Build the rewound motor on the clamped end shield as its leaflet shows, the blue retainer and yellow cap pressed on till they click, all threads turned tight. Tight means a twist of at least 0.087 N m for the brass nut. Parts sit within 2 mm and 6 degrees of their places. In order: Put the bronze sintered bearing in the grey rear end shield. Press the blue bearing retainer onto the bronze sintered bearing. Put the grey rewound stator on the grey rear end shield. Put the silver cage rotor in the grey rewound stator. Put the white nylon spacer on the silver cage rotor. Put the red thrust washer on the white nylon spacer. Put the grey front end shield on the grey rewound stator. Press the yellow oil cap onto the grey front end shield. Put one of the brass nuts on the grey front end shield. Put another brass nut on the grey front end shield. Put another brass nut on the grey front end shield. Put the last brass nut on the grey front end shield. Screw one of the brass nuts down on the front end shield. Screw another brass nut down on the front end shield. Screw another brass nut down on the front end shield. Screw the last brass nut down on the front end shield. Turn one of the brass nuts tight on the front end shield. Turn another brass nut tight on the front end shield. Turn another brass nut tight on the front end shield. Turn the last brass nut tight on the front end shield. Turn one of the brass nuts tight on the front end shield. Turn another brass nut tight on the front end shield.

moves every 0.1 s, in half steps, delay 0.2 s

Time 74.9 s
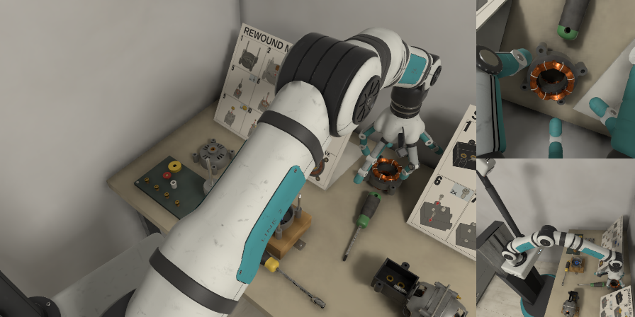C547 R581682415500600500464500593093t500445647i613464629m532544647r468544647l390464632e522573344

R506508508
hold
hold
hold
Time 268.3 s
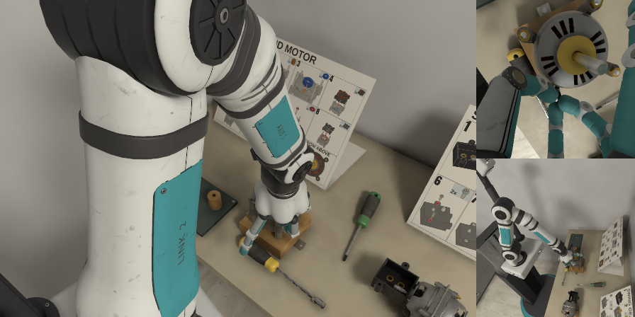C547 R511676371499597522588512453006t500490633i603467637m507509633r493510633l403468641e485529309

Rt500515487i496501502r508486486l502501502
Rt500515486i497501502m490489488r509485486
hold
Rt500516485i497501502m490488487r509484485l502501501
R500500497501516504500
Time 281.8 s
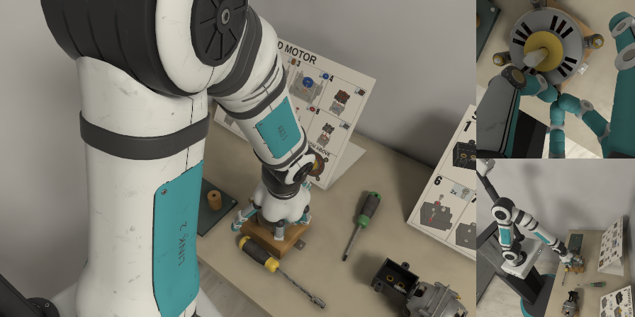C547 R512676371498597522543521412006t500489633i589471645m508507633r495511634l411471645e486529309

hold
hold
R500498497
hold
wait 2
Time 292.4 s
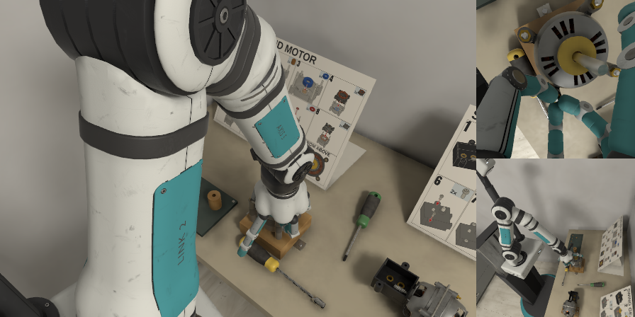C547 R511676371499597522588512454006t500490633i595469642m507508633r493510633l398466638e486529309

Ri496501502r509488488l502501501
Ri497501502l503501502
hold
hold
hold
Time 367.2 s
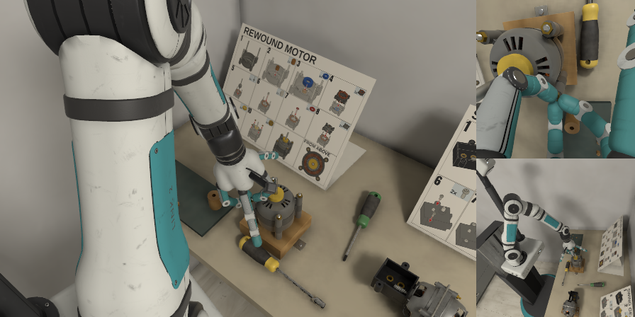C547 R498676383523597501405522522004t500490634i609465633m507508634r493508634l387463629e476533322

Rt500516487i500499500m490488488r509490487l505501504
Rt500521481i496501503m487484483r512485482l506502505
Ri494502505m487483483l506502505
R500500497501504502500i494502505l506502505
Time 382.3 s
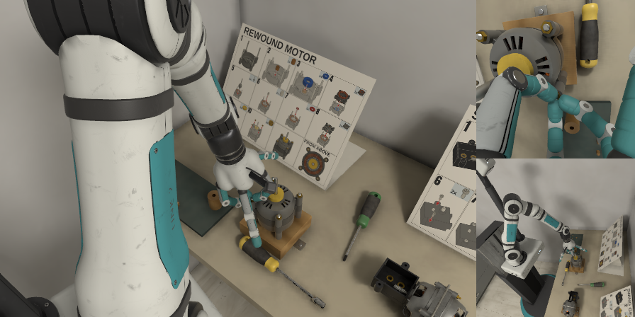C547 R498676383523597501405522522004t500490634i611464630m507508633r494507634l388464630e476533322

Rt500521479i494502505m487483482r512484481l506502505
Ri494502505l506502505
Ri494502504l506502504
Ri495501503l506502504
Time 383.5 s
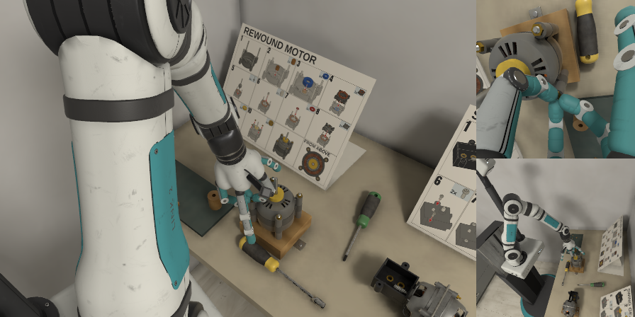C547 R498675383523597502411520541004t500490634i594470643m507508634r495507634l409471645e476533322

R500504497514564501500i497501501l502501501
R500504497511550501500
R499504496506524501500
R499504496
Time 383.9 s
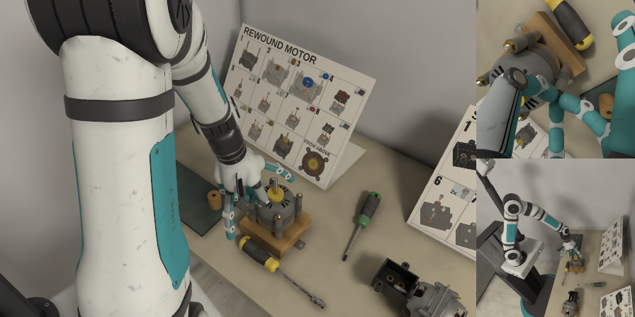C547 R498675383523597501439513578004t500490634i590471644m508508634r496508634l410471645e476533322

Rm484485482
hold
R500498497500500500500
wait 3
Rt500514488m489490490r506489490
Rt500503498m498498498r501498498
Rt500499500m500501500r500501500
Rr500501500
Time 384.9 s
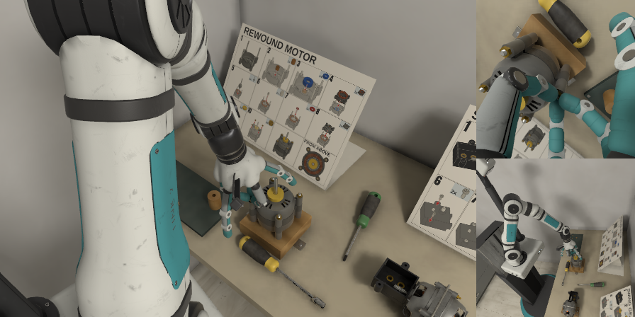C547 R498675383523597501443512581004t500490635i589471645m508508634r496508635l411471645e476533322

Rt500498500m501501500r500501500
Ri504499498m501502500r499503500l496499498
Rt500496499i514495492m501504499r497504499l487496492
Rt500497498i516495491m500503499r497503498l484495490
Ri513496492m499501499r498501498l487496492
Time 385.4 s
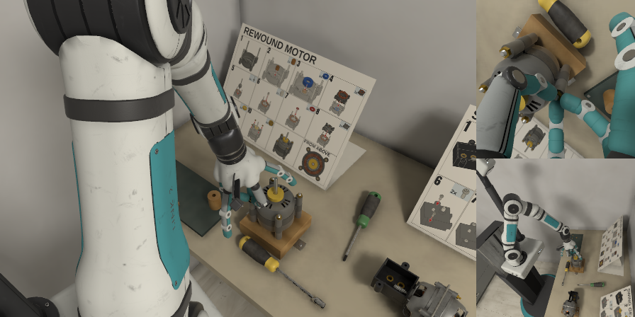C547 R498675383523597501443512582008t500488635i590471645m510509634r494509635l410471645e476533322

Rt500500499i511496492l490496492
R499500498497486500500i508497493l492497493
R499502498489450499500m499500500
R500504497482420500500l496499497
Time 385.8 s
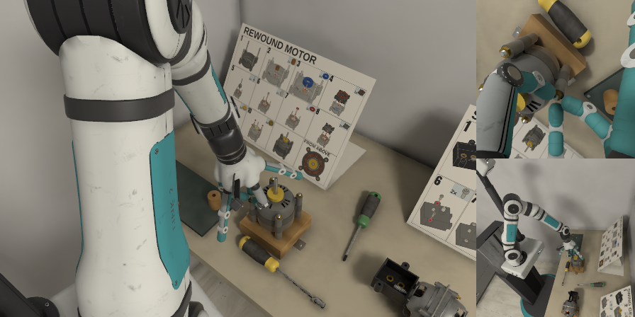C547 R498675383523597501443512582013t500486633i607466634m509511633r492512633l394466635e476533322

R500502497479408499500
R500498497483422498500t500503500m498498500r501498500
R500498497492458499500t500505500m497496500r503496500
Rt500505500m497495499
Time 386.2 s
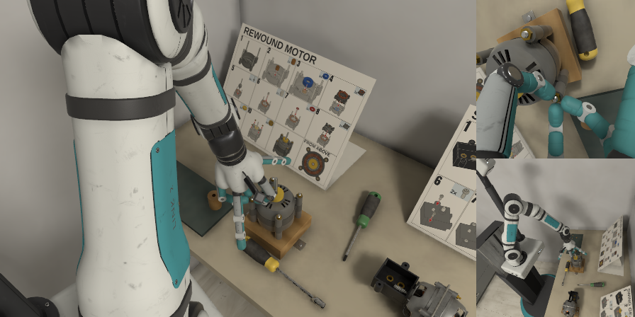C547 R498676383522597501411520540013t500486633i612464630m508512633r492512632l387463629e476533322

Rm500499499r503496500
Rt500499499r503496500
Rt500503497m497497497r501498498
Rt500510492i497501503m493491493r505493493l502500502
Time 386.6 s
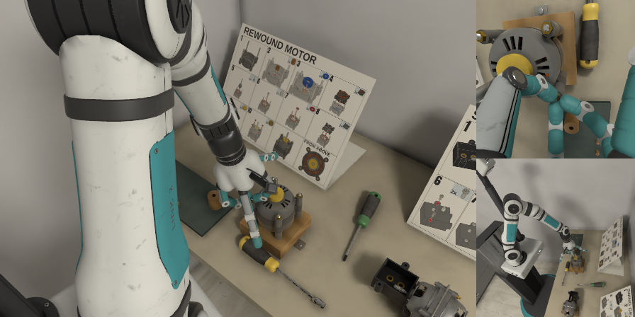C547 R498676383522597502405521522006t500490633i612463630m508510634r494508633l387464629e476533322

Rt500516487i494502505m490487488r508489487l505501505
Rt500518484i494502505m489486486r510487485l507502506
Ri494502505l508503506
Rt500519482i494502505m488484484r511485484l506502505
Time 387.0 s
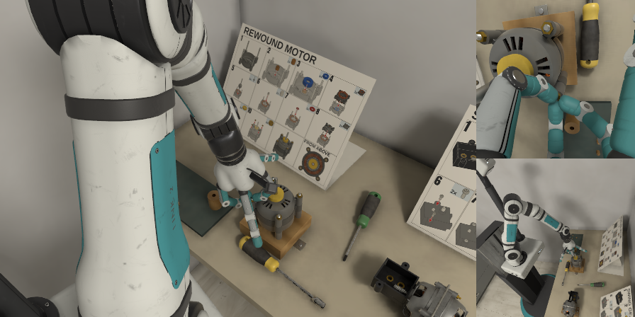C547 R498676383522597502405521522004t500490633i608465633m507509632r494508633l391464633e476533322

Ri494502505l503501502
Ri494502504l501500501
hold
hold
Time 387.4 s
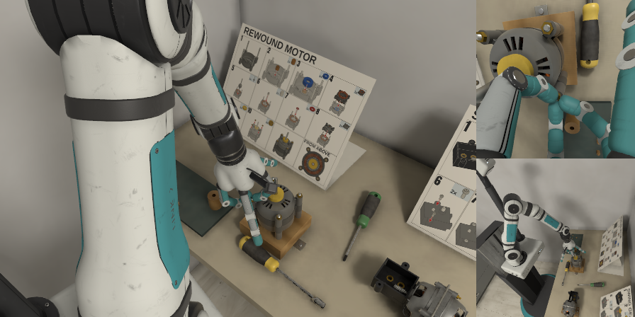C547 R498676383522597502405521522005t500490633i602467639m507509633r494508633l400468640e476533322

R500500497506526501500i496501502
R500500497511554501500i495502503
R499500496514562501500
R499502496516562500500i496501502m487485484
R499502496514562501500
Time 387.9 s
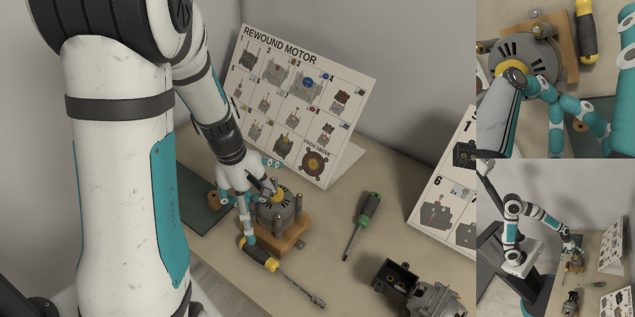C547 R498676383522597501411520541005t500490633i596469642m508509633r495508633l400467640e476533322

R499502496514558501500
R499502496508538501500i497501501r508484483
hold
hold
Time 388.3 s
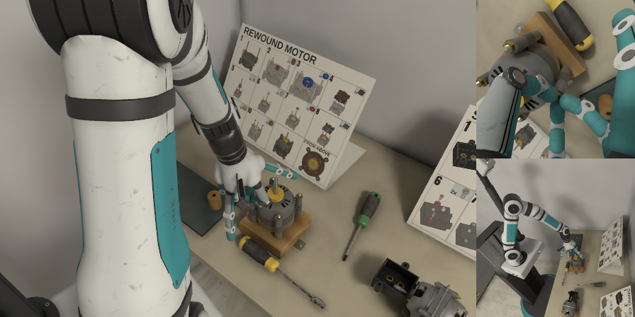C547 R498676383523597502439513578005t500490633i592470644m509508633r496509633l400467640e476533322

R500498497m484486483
hold
hold
hold
Rt500517484m487487486r507486487
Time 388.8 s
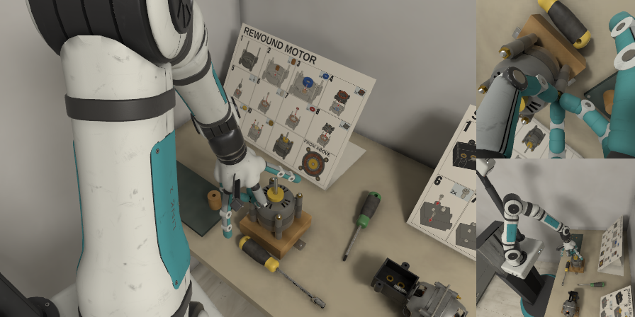C547 R498676383522597501443512582005t500490634i589471645m509508633r496509633l400467640e476533322

Rt500508494m494495495r503493495
Rt500499500m499500500r500501500
Rm500501500
Rt500499500m501501500r499501500
Rt500498500i504499498m501502500r498502500l498499498
Rt500496499i512496493m500503499r497502499l493498495
Rt500497499i513496492m499502499l492498494
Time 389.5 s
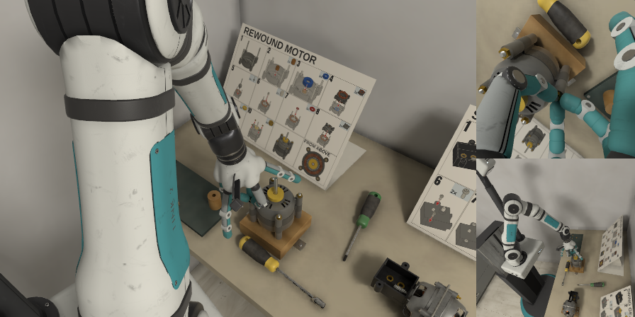C547 R498676383522597501444512582007t500489634i589471645m510508634r495510633l400467640e476533322

Ri513496492l491497493
Ri510497493m499501500r499500500l494498494
R499498498500498500500i508497494l496499496
R499500498494468499500i507498494l496499496
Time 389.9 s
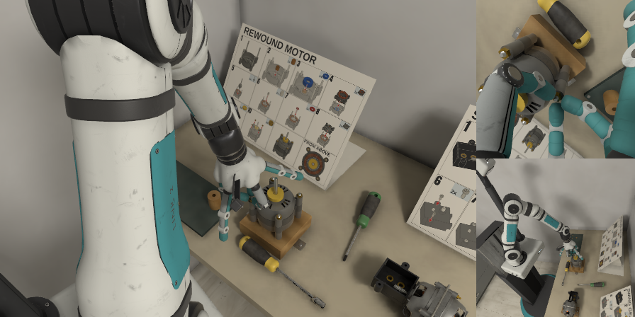C547 R498676383522597501444512582012t500486633i602467637m509511633r493512632l392465634e476533322

R500502497486430499500l496499496
R500502497480412498500l494498494
R500500497477410498500t500501500m499499500r500499500l496499496
R500498497486440499500t500505500m497497500r502496500
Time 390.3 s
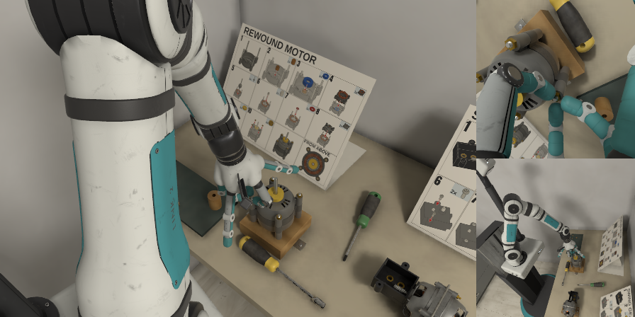C547 R498676383522597502424516563012t500486633i611464630m508511633r492511633l392465633e476533322

R500498497494478499500t500505500m497496500r503496500
R500498497500496500500t500505500m497496500r501500500
Rt500501500m497496500
Rt500502498m499499499r502498499
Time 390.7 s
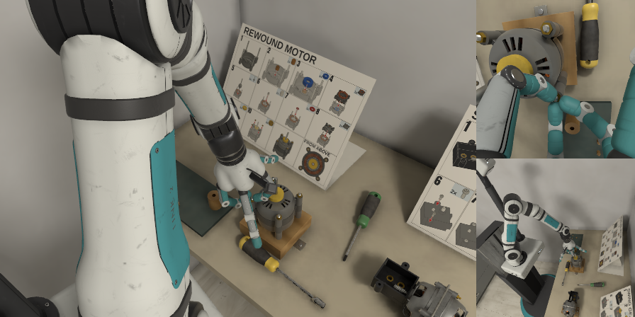C547 R498676383522597501405522522006t500489633i612464629m507509633r493509633l392465633e476533322

Rt500510492i497501503m495493493r506491494l498499498
Rt500515487i494502505m492489488r509487489l501500500
Rt500518484i494502505m490487486r510486486l504501503
Rt500519482i494502505m489486484r511484484l504501503
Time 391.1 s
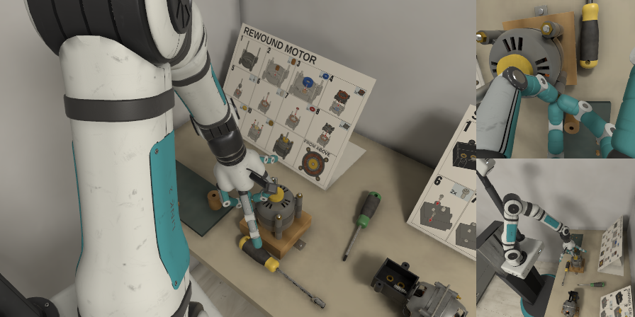C547 R498676383522597502405521522004t500490633i612464630m506508633r494509633l392465633e476533322

Ri494502505l503501502
Rt500519481i494502504l501500501
Ri494502504
Ri493502504l499500499
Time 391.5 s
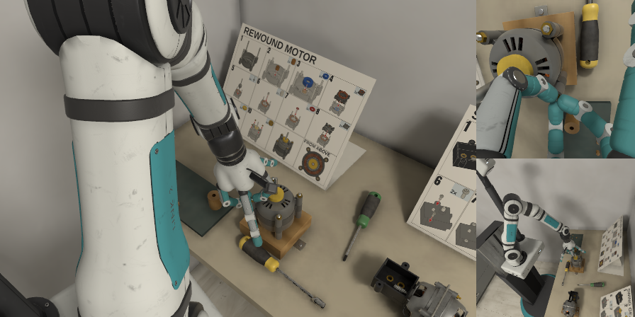C547 R498676383522597502405522522004t500490633i605466636m506508633r494509633l400468640e476533322

Ri493502504
R500502497500502500500i493502504
R500502497506522501500i493502503
R500502497511546501500
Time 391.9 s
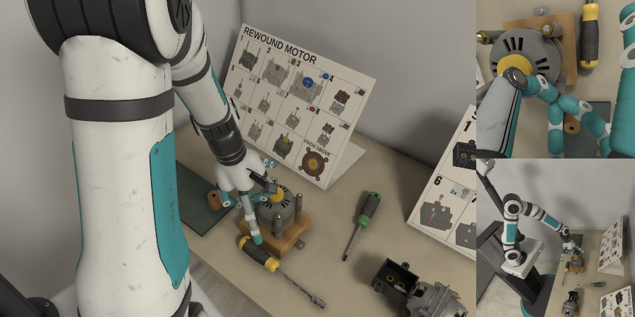C547 R498676383522597502405522522005t500490634i596469641m506508633r494509633l403469642e476533322

R500502497514560501500
R500502497514564501500
R500502497514564501500
R500502497514562501500i500500501m484487483
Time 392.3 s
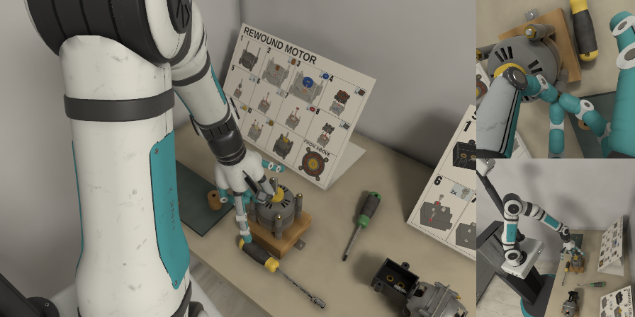C547 R498676383522597502415519550005t500490634i589471644m509507633r496509633l405469643e476533322

R499502496508542501500
hold
hold
R500498497500500500500
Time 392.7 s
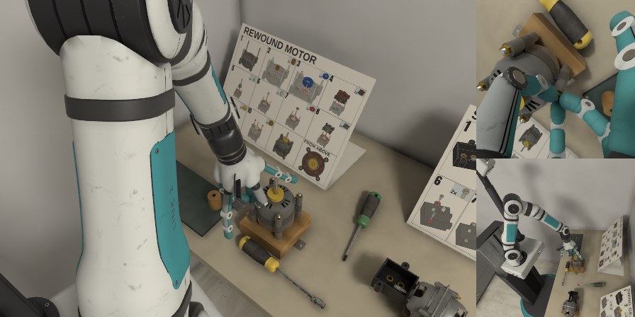C547 R498676383523597501442512580006t500490634i590471645m510507634r496510633l405469643e476533322

hold
hold
Rt501520480m482488482r507482483
Rt501519482m484487483r508484484
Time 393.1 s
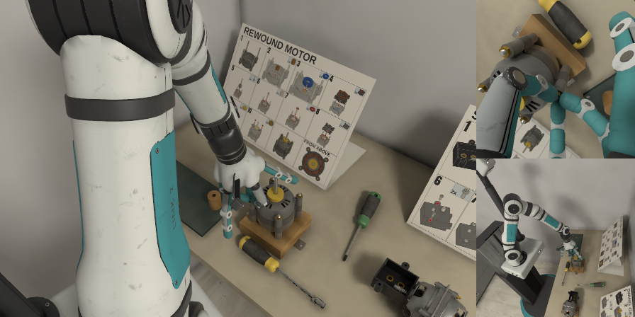C547 R498676383523597501442513581006t500490634i589471645m510507634r496510633l405469643e476533322

Rt500510492m492493493r504491493l498499499
Rt500499500m500499500r501500500l499500500
Rm500501500r500501500
Rt500499500m501501500r499501500
Rt500498500m501502500r499501500
Rt500497500i507498496m501503500r498502500l494498496
Rt500497499i513496492m500503499r497502499
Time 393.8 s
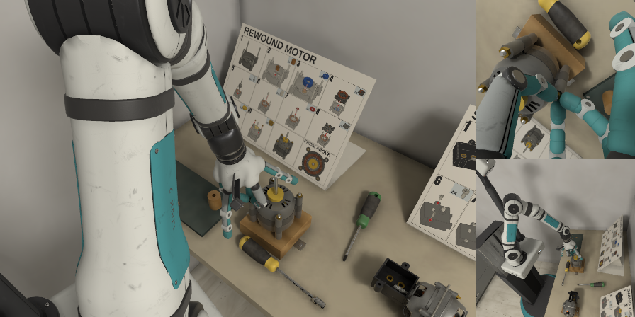C547 R498676383523597501443513581007t500489634i589471645m510507634r496510633l406470644e476533322

Ri513496492m499503499l488496492
Ri512496492l492497494
Ri509497493m498501500r499500500l489496491
R500482497503502500500i508497493r499499500
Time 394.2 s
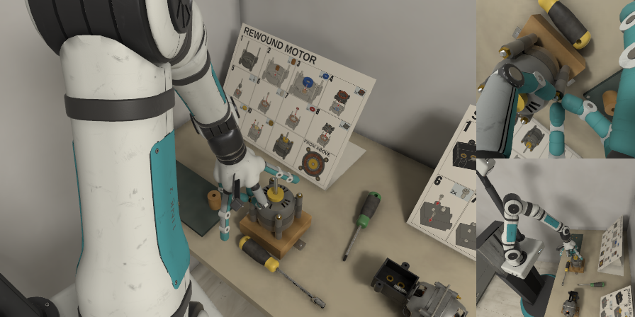C547 R498676383523597501443513581012t500486633i600468639m510510633r493512633l401468641e476533322

R500458497i506498495m499500500l494498495
R500430497
R500404497500502500500i502499498l496499497
R510414510497522505500i501500499
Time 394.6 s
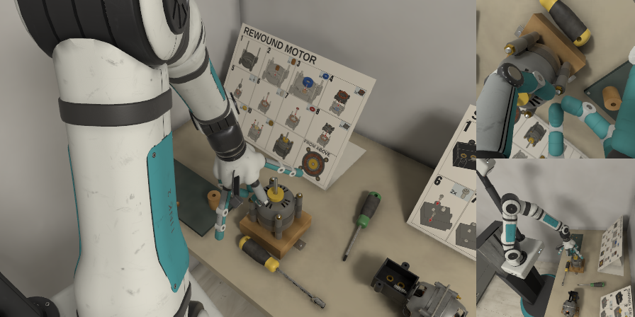C547 R498671383522597502443511582013t500486633i610464631m509511633r492512632l394466635e476531318

R526450528494550512500l496499496
R537480542490570513500l496498496
R542494546487578513500
R541508544486576509500l498499498
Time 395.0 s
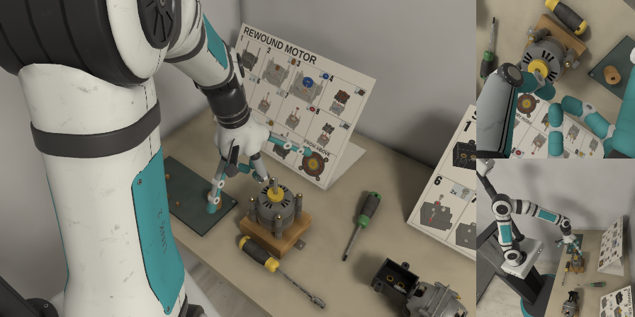C547 R500655386518598497459511591012t500486633i612464629m509511633r492511632l390465632e476528311

R536522538487568506500
R525542524490548503500
R512564508496520501500
R502570499
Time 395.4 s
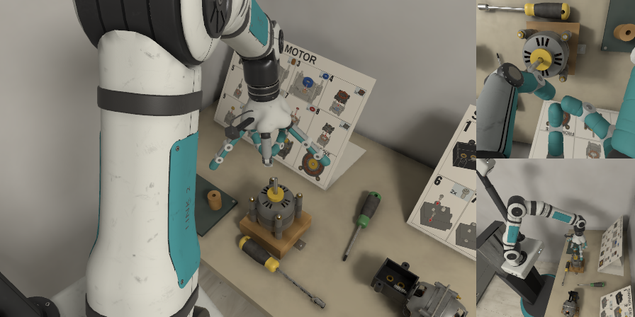C547 R509657395503598480514520597012t500486633i613464629m509511633r492511632l387463629e484537327

R497560497
R497538497
R500514497
hold
